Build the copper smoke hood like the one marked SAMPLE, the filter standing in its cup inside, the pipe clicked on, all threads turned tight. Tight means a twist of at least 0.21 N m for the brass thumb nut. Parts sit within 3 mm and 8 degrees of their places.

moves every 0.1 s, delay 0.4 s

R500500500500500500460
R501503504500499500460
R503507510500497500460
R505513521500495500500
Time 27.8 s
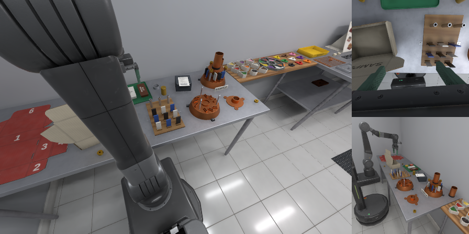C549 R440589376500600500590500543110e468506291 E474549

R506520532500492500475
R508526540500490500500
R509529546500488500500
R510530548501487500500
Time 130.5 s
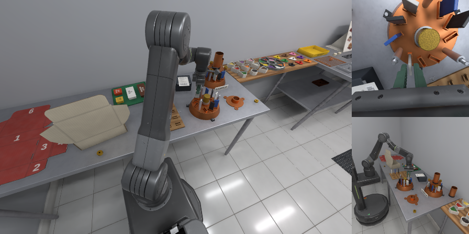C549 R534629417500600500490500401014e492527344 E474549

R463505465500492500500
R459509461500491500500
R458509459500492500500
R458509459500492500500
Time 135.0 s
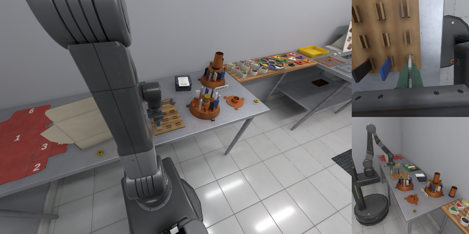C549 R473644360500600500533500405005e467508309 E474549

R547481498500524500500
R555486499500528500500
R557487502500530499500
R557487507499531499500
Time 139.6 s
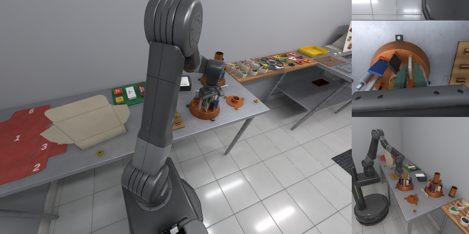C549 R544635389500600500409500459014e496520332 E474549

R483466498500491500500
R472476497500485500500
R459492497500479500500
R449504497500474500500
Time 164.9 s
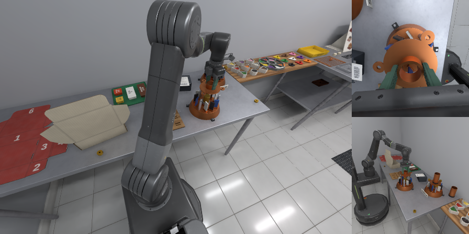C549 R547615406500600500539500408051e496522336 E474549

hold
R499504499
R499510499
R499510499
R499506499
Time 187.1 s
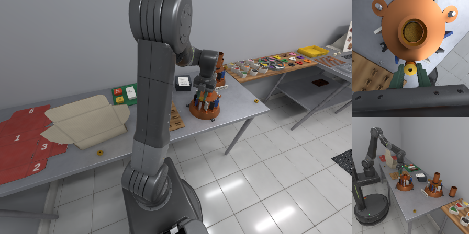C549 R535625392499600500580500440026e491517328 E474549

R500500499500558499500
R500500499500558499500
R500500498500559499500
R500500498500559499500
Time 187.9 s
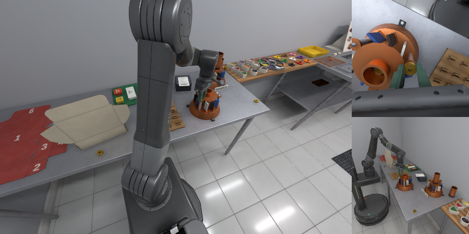C549 R535625392500600500425500434026e491517328 E474549

hold
hold
R500499498500499500508
hold
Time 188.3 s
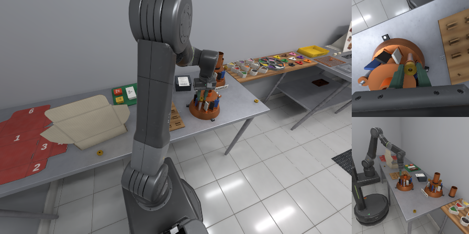C549 R535625392500600500400500497026e491517328 E474549

hold
hold
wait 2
R499500500500497500500
R499500500500483500500
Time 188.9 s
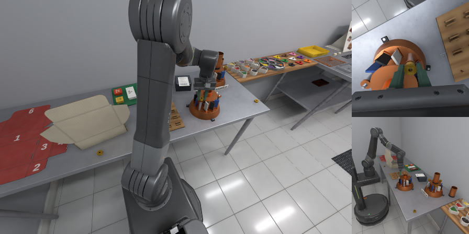C549 R535625392500600500400500501026e491517328 E474549

R499499499500466500500
R499499499500453500500
R499499499500445500500
R500499499500442500500
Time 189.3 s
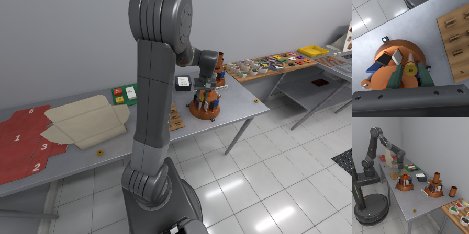C549 R535625392500600500400500499034e491517328 E474549

R500499499500442500500
R499499499500442500500
R499500499500441500500
R499500499500441500500
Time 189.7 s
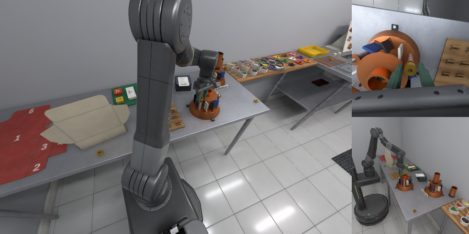C549 R535625392500600500421500438034e491517328 E474549

R500499499500442500500
R500499499500442501500
R499499499500441501500
R499500499500441500500
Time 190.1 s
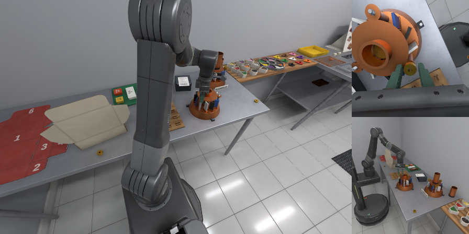C549 R535625392500600500498500400034e490517328 E474549

R499499499500442500500
R499499500500442500500
R500499500500441500500
R500500499500441500500
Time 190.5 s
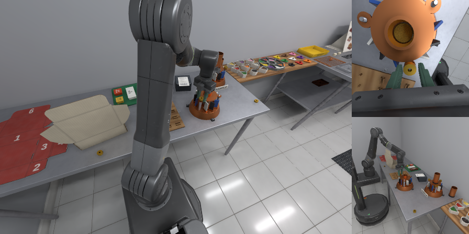C549 R535625392500600500576500436034e491517328 E474549

R499500499500442500500
R499499499500442500500
R499499499500441500500
R500499499501441500500
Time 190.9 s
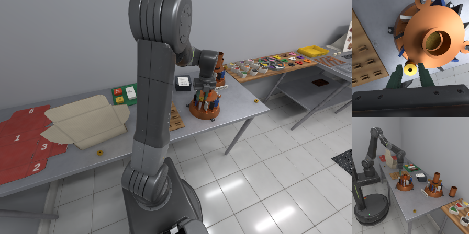C549 R535625392500600499596500529034e491517328 E474549

R500499499501442500500
R499499499500442500500
R499499499500443500500
R499500499500449500500
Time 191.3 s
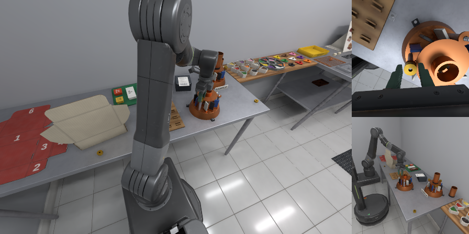C549 R535625392500600499548501588034e490517328 E474549

R500499499500458500490
R500499499500476500500
R499499499500492500500
R499500499
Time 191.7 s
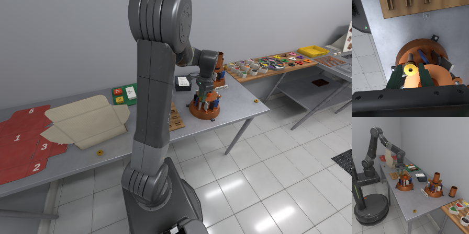C549 R535625392500600500463500593034e490517328 E474549

hold
hold
R500500499500503500500
R500500499500517500500
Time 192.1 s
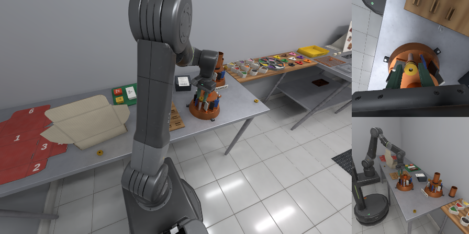C549 R535625392500600500430500571032e490517328 E474549

R500500499500534500500
R500500499500547499500
R500500499500555499500
R500500499500559500500
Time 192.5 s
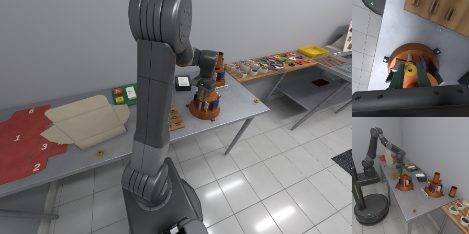C549 R535625392500600500433500574025e491517328 E474549

R500500499500559500500
R500500499500559499500
R500500498500559499500
R500500498500559500500
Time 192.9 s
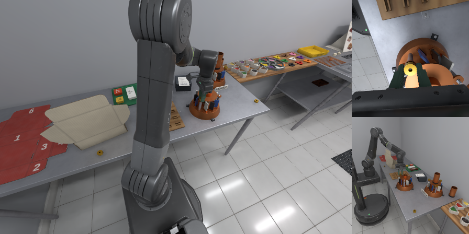C549 R535625392500600500489500599026e491517328 E474549

R500500498500558500500
R500500498500558500500
R500500498500559500500
R500500498500559500500
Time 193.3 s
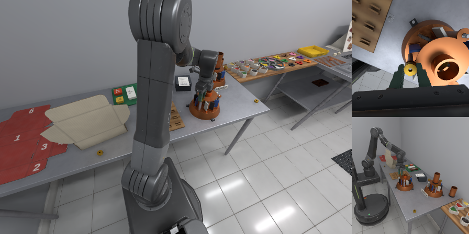C549 R535626392500600500578500563026e491517328 E474549

R500500498499558500500
R500500498499558500500
R500500498500559500500
R500500498500559499500
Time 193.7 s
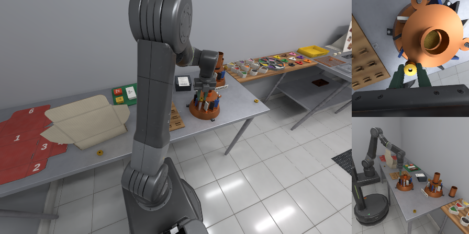C549 R535626392500600500598500479025e491517328 E474549

R499500498500559499500
R499500498500559500500
R499500499500558500500
R500500499500558500500
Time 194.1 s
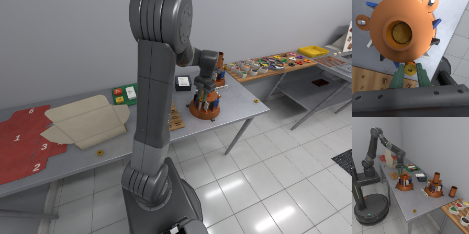C549 R535626392499600500556500417026e491517328 E474549

R500500499500559500500
R500500499500559500500
R500500499500557500500
R500500499500551500500
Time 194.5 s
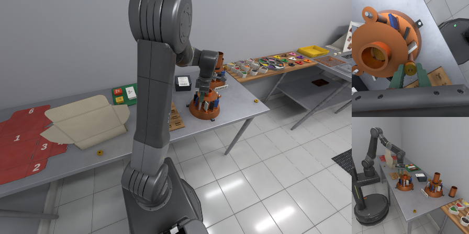C549 R535626392500600500471500404026e491517328 E474549

R500500499500542500500
R500499499500524500500
R500499499500508500500
hold
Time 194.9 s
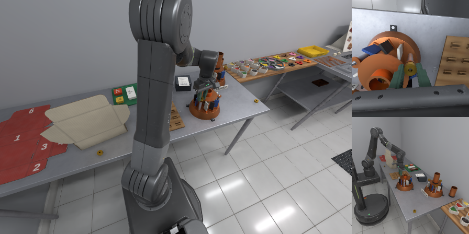C549 R535626392500600500408500462025e491517328 E474549

hold
R500499499500500500508
hold
hold
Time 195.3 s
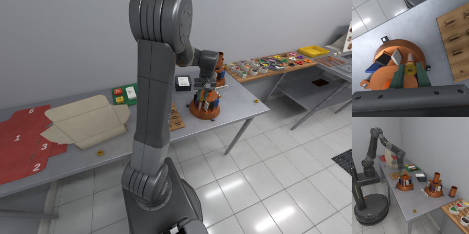C549 R535626392500600500400500501025e491517328 E474549

hold
hold
hold
R499500499500490499500
R499500499500474499500
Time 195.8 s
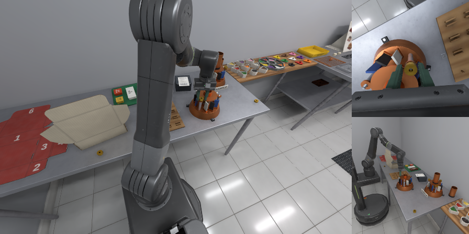C549 R535626392500600500400500501033e491517328 E474549

R499499499500459500500
R499499499500448500500
R499499499500443500500
R499499499500442500500
R500499499500442500500
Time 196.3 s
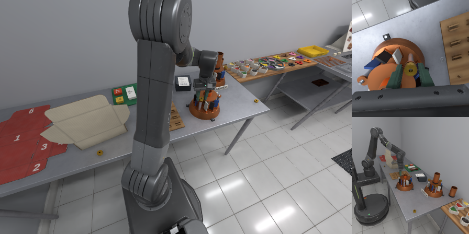C549 R535626392500600500401500483033e490517328 E474549

R500499499500441500500
R500500499500441500500
R499500500500442500500
R499499499499442500500
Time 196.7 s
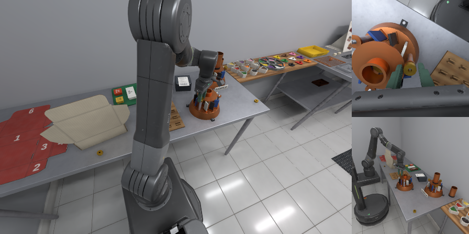C549 R535626392500600500455500411033e490517328 E474549

R499499499499441500500
R499499499500441500500
R499499499500442500500
R500499499500442500500
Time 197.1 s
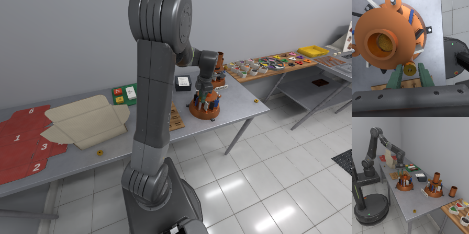C549 R535626392500600500541500409033e490517328 E474549

R500500499500441500500
R500500499500441500500
R499499499500442500500
R499499499500442500500
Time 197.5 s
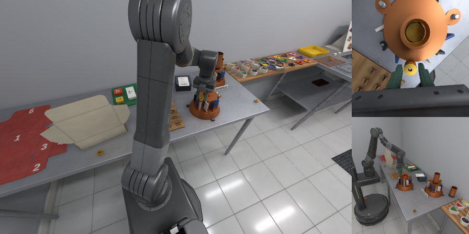C549 R535626392500600500597500474033e490517328 E474549

R499499499500442500500
R499499499500442500500
R500499500500441500500
R500500500500441500500
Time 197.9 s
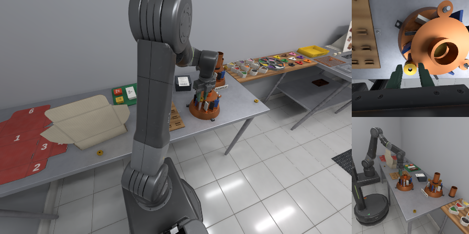C549 R535626392500600500581500559033e490517328 E474549

R499500499500442500500
R499499499500446500500
R499499499500452500500
R500499499500466500490
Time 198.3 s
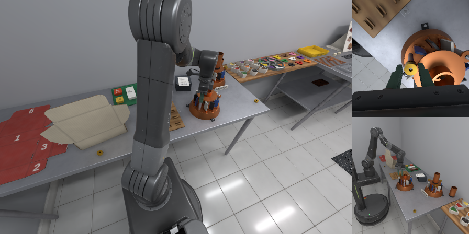C549 R535626392500600500517500599033e491517328 E474549

R500499499500485500500
hold
R499500499
hold
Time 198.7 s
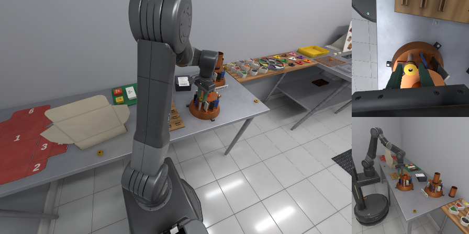C549 R535626392500600500435500576033e491517328 E474549

R499500498500500500500
R499500498500509500500
R499500498500526500500
R499500498500541500500
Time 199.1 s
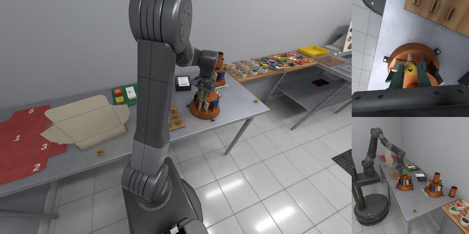C549 R535626392500600500430500571025e491517328 E474549

R499500498500552500500
R499500498500558500500
R499500499500559500500
R499500499500559500500
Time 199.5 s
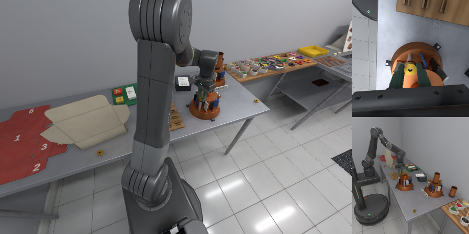C549 R535626392500600500450500587025e491517328 E474549

R500500499500559500500
R500500499500559500500
R500500499500559500500
R499500499500559500500
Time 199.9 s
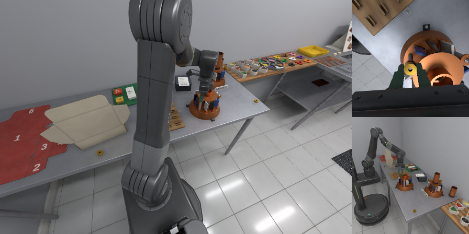C549 R535626392500600500532500595025e491517328 E474549

R499500499500558500500
R500500499500558500500
R500500499500559500500
R500500499500559500500
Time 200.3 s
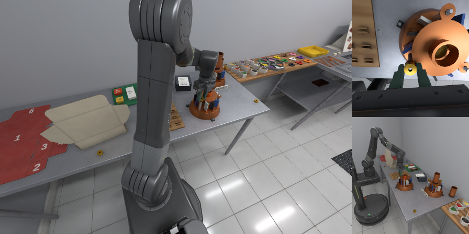C549 R535626392500600500597500523025e491517328 E474549

R500500499500558500500
R500500499500558500500
R500500499500559500500
R500500499500559500500
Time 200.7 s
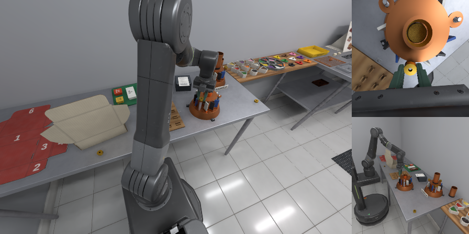C549 R535626392500600500586500449025e491517328 E474549

R500500499500559500500
R500500499500559500500
R500500499500558500500
R500500498500558500500
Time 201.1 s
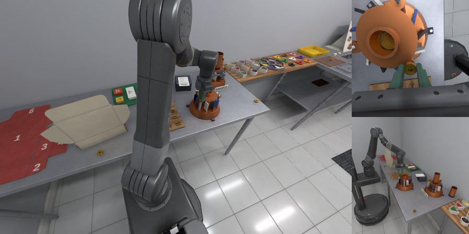C549 R535626392500600500515500401025e491517328 E474549

R500500498500559500500
R500500498500555500500
R500500498500547500500
R500500498500533500500
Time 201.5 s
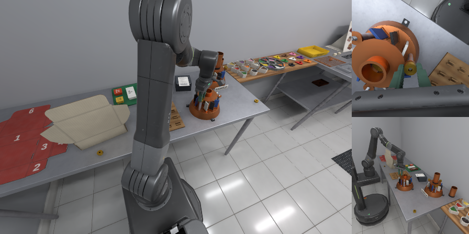C549 R535626392500600500425500434025e491517328 E474549

R500500498500516500500
hold
hold
R500500498500499500508
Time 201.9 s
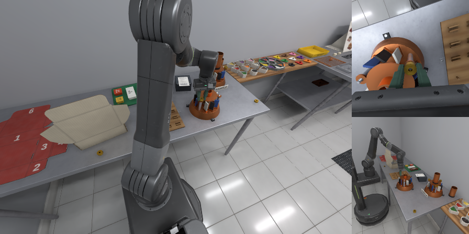C549 R535626392500600500400500493025e491517328 E474549

hold
hold
hold
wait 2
R499499500500497500500
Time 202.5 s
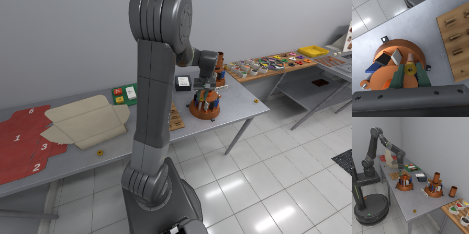C549 R535626392500600500400500501033e491517328 E474549

R499499500500484500500
R499499499500469500500
R499499499500456500500
R499499499500449500500
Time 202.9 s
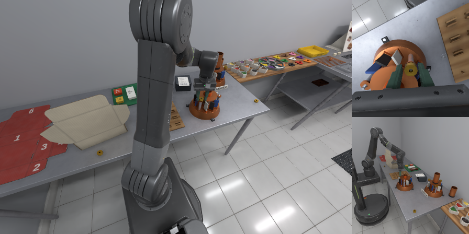C549 R535626392500600500400500500033e491517328 E474549

R500499499500446500500
R500499499500445500500
R499499499500446500500
R499500499500446500500
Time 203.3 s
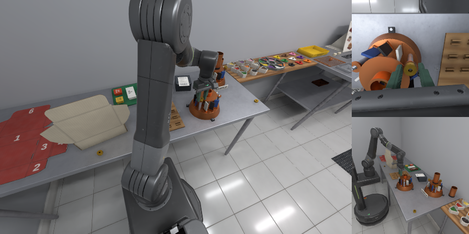C549 R535626392500600500413500450033e491517328 E474549

R499500499500445500500
R500499499500445500500
R500499499500446500500
R499499499500446500500
